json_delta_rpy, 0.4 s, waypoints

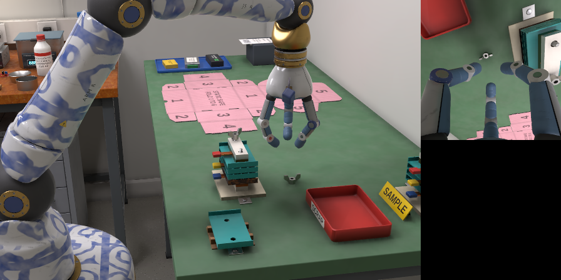R 545 132 948, 0 0 -100, -68 74 0, 35, tips 0 -25 146, 22 13 146, -22 13 147. Base. Camera 253 -830 1362, 13 91 -38, 99 -15 -2

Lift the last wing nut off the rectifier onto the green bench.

{"arm": {"position": {"x": -37.1, "y": 15.6, "z": 24.0}, "rotation": {"roll": -0.2, "pitch": 0.0, "yaw": -48.5}, "thumb": {"thumb_x": 0.0, "thumb_y": 0.5, "thumb_z": 0.0}, "index": {"index_x": -0.3, "index_y": -0.1, "index_z": 0.0}, "middle": {"middle_x": -1.0, "middle_y": 0.4, "middle_z": 0.0}}, "base": {"forward": 0.1, "left": 0.0, "turn_left": 0.0}}
